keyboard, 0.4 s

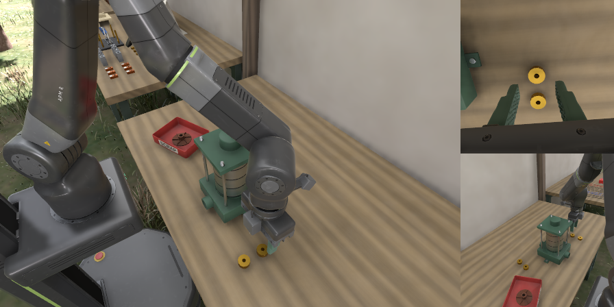R 52 529 277, 0 100 0, 53 0 -85, 46. Camera 604, -3 70 72, 100 4 0

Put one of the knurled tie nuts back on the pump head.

> f7
